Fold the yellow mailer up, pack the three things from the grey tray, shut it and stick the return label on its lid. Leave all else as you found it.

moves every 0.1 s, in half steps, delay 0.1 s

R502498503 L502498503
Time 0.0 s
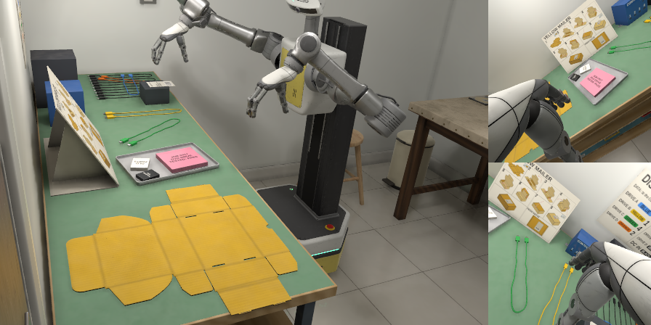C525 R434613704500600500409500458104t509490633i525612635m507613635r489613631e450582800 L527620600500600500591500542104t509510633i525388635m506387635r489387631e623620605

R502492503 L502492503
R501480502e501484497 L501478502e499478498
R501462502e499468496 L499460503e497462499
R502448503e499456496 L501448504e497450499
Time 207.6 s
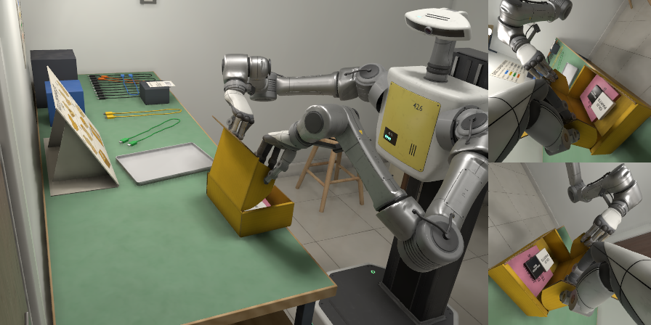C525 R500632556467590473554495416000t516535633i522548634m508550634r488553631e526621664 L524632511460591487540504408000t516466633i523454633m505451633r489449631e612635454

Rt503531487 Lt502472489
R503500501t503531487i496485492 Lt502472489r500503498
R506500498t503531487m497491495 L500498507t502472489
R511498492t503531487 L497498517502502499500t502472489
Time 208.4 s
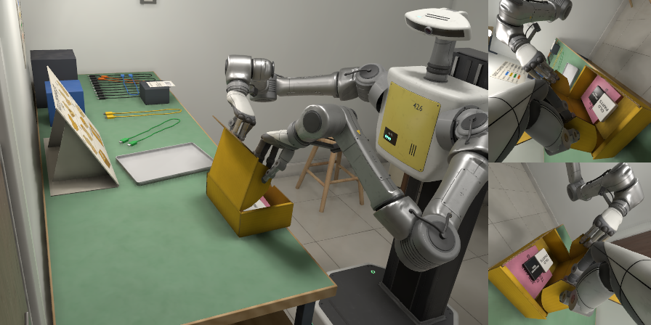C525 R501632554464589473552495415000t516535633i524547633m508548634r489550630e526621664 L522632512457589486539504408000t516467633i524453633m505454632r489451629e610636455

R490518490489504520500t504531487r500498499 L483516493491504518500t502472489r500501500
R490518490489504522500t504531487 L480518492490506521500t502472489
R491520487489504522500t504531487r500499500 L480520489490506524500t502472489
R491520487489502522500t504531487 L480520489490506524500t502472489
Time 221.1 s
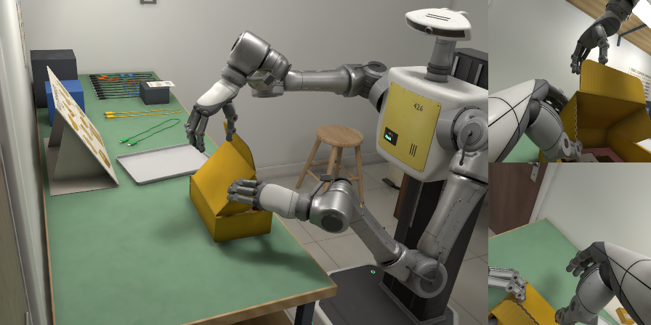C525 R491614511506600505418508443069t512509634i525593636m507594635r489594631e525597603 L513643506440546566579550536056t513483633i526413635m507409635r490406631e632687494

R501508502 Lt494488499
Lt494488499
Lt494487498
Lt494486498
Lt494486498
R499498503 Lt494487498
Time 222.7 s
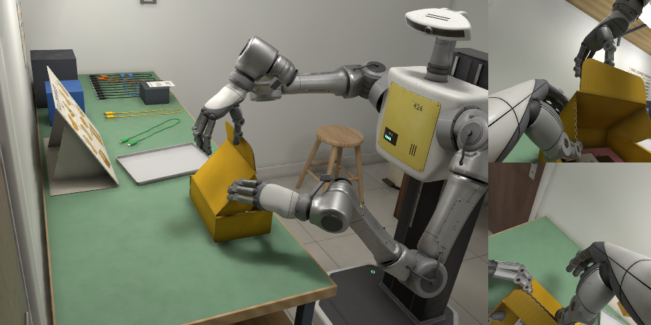C525 R496614514506600503417506445069t512509634i525593636m507594635r489594631e524601606 L513643506440546566579550536056t513484633i526413635m507409635r490406631e632687494

R521492510 Lt494486498i499510499
R520494511t500499499e497496507 Lt494486498
R518496509 Lt494486498
R517498507 Lt494486498
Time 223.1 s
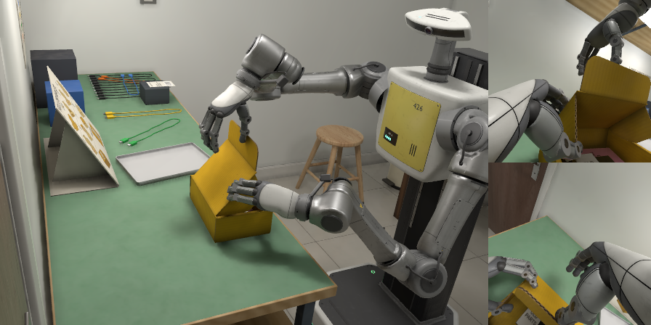C525 R500613516506600503417507445068t512509634i525593636m507594635r489594631e524601608 L513643506440546566579550536056t513484633i526413635m507409635r490406631e632687494

R517500507500502500500t500498500 Lt494487499
R517500507 Lt494487499
R517500507t500497500 Lt494487499
R515502507 Lt494485498r500504500
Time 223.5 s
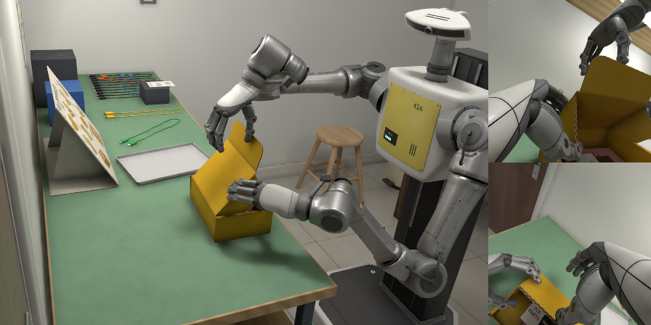C525 R504613517506600503416506446068t512510634i525593636m507594635r489594631e523602609 L513643506440546566579550536057t513485634i526413635m507410635r490407632e632687494

R515504507 Lt494484498
R515506507t499496500 Lt495484498
R512506506 Lt494484498
R512506506e497496507 Lt494484498
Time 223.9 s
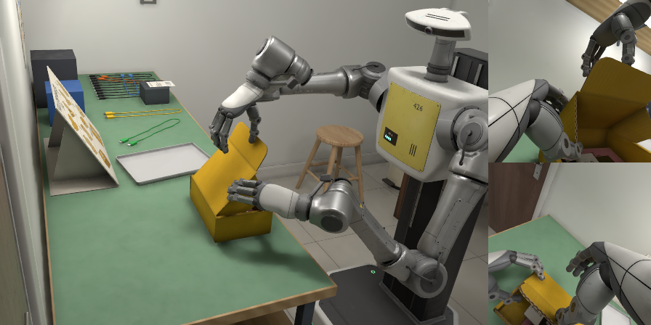C525 R506614518506600503416507446068t512509634i525593636m507594635r489594631e523603610 L513643506440546566579550536057t513484633i526413635m507410635r490407632e632687494

R512506506t499496500e496490512 Lt494484498
R513504508e496488515 Lt494484498
R513506508e496492512 Lt494484498
R512506506 Lt494484498
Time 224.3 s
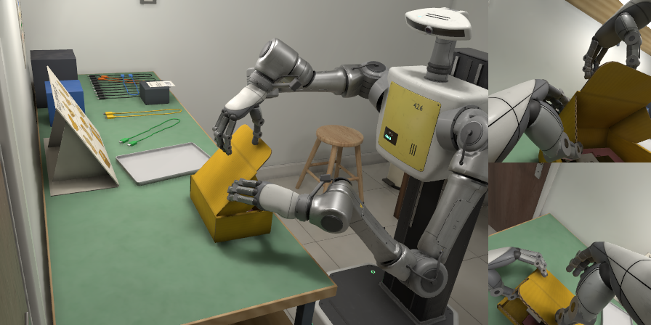C525 R508616519506600503416507446069t512509634i525593636m507594635r489594631e522601612 L513643506440546566579550536057t513484633i526413635m507410635r490407632e632687494

R508506504t499496500 Lt494484498
R508508504 Lt494484498
R508508504 Lt494484498
R509508506 Lt494484498
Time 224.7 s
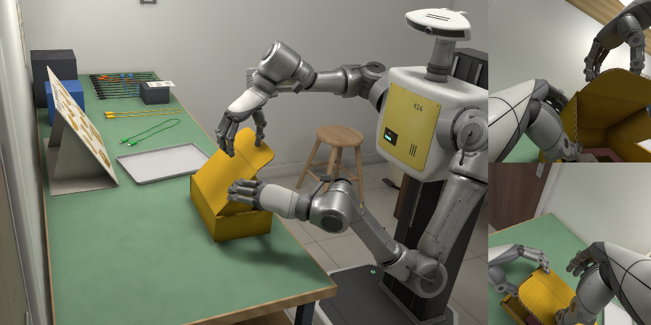C525 R510617520506600503416507446070t512508634i525593636m507594635r489594631e522601613 L513643506440546566579550536057t513484633i526414635m507410635r490407632e632687494

R509508506 Lt494484498
R509508506 Lt494484498
R508508504 Lt494484498
Rt500498500 Lt494484498
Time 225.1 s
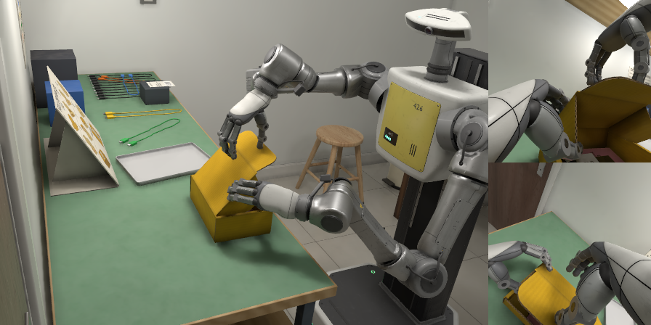C525 R511619520506600503416507446070t511507634i525593636m507594635r489594631e522603614 L513643506440546566579550536057t513484633i526414635m507410635r490407632e632687494

Lt494484498
Lt494484498
Rt500499500 Lt494484498
R504500502 Lt494484498
R506504501 Lt494484498
R507510503 Lt494484498
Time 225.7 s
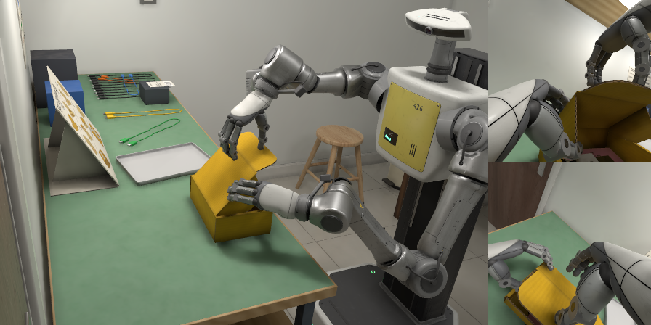C525 R512620520506600503416507446070t511507634i525593636m507594635r489594631e522604614 L513643506440546566579550536057t513484633i526414635m507410635r490407632e632687494

R508514504 Lt494484498r499505499
R508516504t500500501 Lt494484498
R505514504t500500501 Lt494484498
R504514502t500499500 Lt494484498r500505500
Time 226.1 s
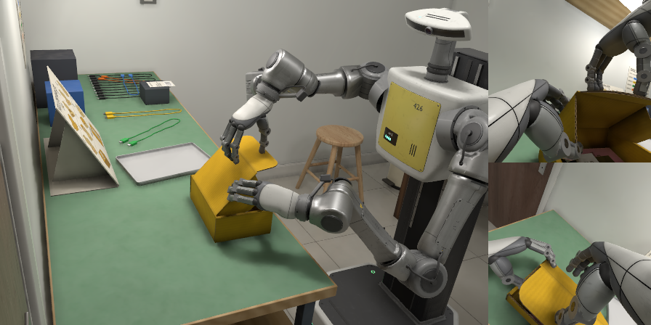C525 R513623521506600503416507446070t512508634i525593636m507594635r489594631e522605615 L513643506440546566579550536057t513484633i526414635m507410635r489407631e632687494

R504514502t500500499 Lt494484498
R501516502 Lt494484498
R501516502498500504500 Lt494484498
R500516500496500508500 L500502500501500497500t494484498
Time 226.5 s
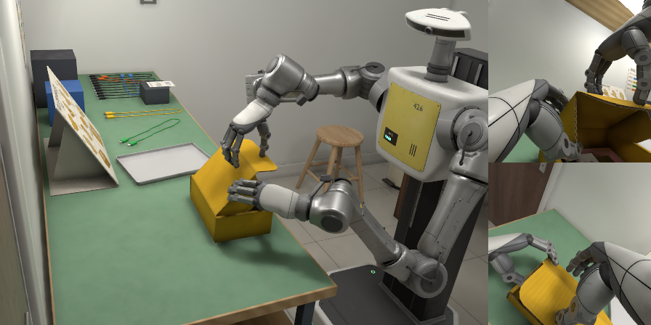C525 R513625521506600503416507446070t511507634i525593636m507594635r489594631e522607615 L513643506440546566579550536057t513484633i526413635m507410635r489407631e632687494

R498516501494500509500 Lt494484498
R498516501494500509500 Lt494484498
R498516501494500509500 Lt494484498
R497516499496500508500t500502500 Lt494484498
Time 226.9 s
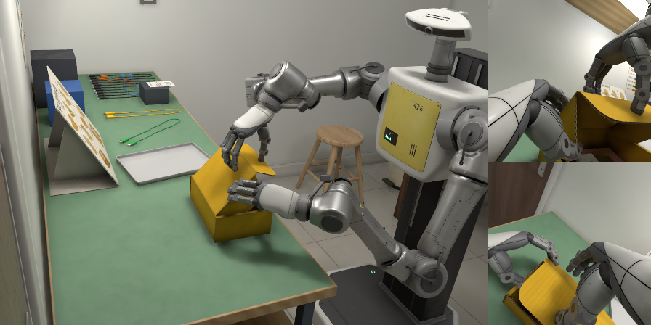C525 R513628521500600500416500446071t511507634i525593636m507594635r489594631e522610617 L513643506440545566578551536057t513484633i526414635m507410635r490407631e632687494

R492520498 Lt494484498
R488520496t500503500 Lt494484498
R485522496500500500500 Lt494484498
R485520496501500497500 Lt494484498
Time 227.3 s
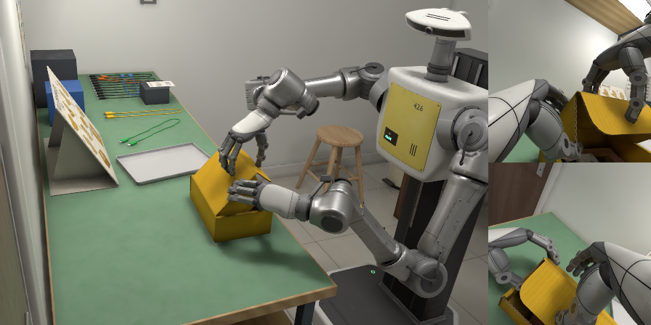C525 R511632520498600499416498446071t511506633i525593636m507594635r489594631e522613618 L513643506440545566578551536057t513484633i526414635m507410635r490407631e632687494

R484518494504500495500t501504501 Lt494484498
R484516494504500492500 Lt494484498
R484516494504500492500t501505501 Lt494484498
R485516496504500492500 Lt494484498
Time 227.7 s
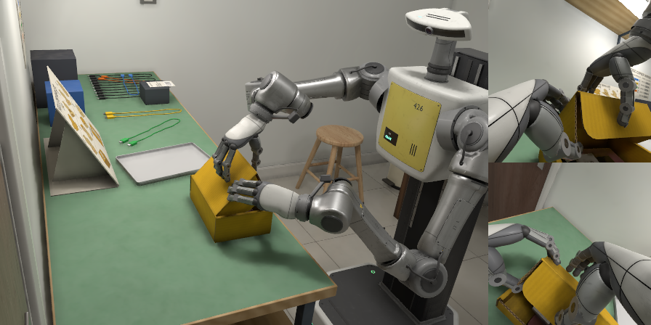C525 R508635519503600502416504446071t511506634i525593636m507594635r489594631e522614616 L513643506440545566578551536057t513484633i526414635m507410635r490407631e632687494

R491510497t501506501 Lt494484498
Lt494484498
Rt501507500 L501502502t494484498
Rt501507500 Lt494484498
